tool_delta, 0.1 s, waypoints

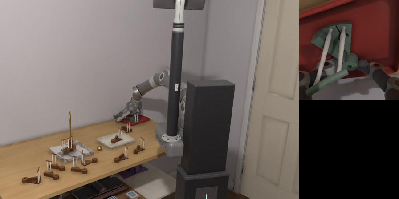R -110 845 2337, -20 89 42, -90 0 -43, 23, tips 0 -24 175, 30 125 157, 0 23 177, -30 124 157. Base. Camera 873, 1 29 96, 100 -4 0

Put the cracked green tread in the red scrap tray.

R501499501500500500505t500498500i500501499m500503500r500499501 B500500500
